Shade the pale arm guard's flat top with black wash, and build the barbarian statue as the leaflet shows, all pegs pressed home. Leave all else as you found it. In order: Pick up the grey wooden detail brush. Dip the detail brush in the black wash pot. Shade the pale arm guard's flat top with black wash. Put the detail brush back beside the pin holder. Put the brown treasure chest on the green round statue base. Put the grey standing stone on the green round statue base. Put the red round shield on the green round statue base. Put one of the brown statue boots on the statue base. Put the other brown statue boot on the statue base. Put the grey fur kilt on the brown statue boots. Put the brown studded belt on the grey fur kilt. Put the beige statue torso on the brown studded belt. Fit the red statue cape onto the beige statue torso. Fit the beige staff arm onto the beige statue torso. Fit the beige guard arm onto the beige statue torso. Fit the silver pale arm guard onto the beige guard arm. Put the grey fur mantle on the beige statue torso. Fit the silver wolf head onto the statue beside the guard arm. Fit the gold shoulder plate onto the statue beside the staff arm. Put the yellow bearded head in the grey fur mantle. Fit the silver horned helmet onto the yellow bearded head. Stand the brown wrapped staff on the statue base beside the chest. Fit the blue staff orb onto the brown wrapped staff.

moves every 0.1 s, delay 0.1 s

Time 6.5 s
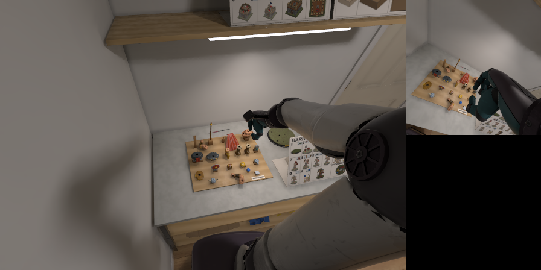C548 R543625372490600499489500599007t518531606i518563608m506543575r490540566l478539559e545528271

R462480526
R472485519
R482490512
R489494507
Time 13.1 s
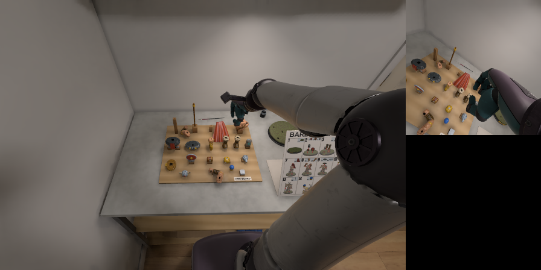C548 R531623379488599498490500599007t518531606i518563608m506543575r490540566l478539559e545532274

R500526499e500527500
R500526499e500527499
R501527499e500527500
R501526499e500527500
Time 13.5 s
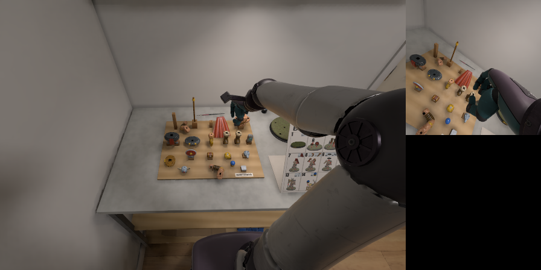C548 R529625380488599498489500599007t518531606i518563608m506543575r490540566l478539559e543534275

R501525499e499527499
R500522498e499527497
R500518498e498525497
R501513499e499518497
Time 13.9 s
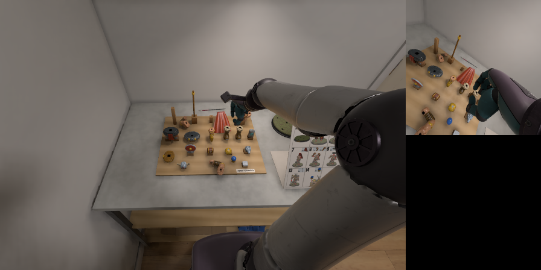C548 R530621374488599498489500599007t518531606i518563608m506543575r490540566l478539559e543530269

R501508499e499511499
hold
hold
hold
